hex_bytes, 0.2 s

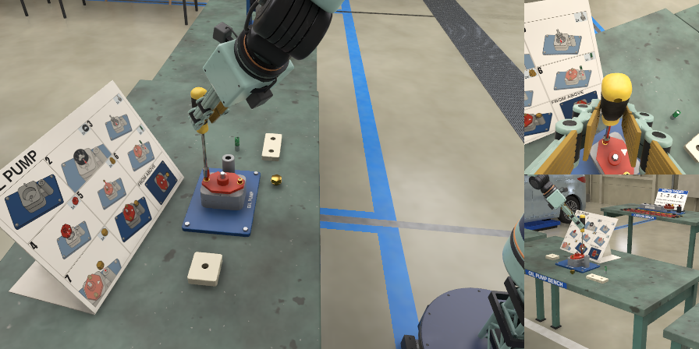R -111 441 737, -46 75 47, 72 1 69, 31. Camera 691, 1 63 78, 100 -2 0

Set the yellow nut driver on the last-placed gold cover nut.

7EB7F880D7B57FE856FF8
